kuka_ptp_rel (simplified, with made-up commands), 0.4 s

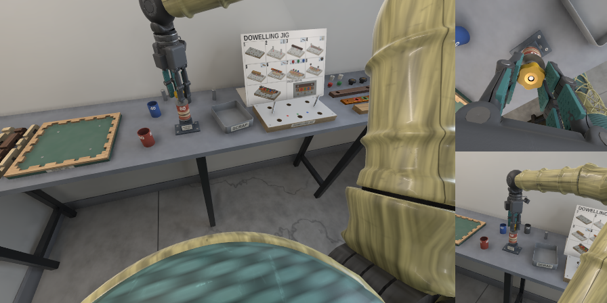R joints 134 22 59 99 129 77 111, 698 1 164, 0 -1 -100, -77 -63 1, 34. Torso joints 466. Camera 127 -21 454, 65 -17 -74, -26 -97 0

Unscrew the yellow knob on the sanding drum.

PTP_REL {A1 -5.72, A2 2.48, A3 7.75, A4 -0.11, A5 -5.43, A6 5.16, A7 -44.10}
GRIP(31.7)
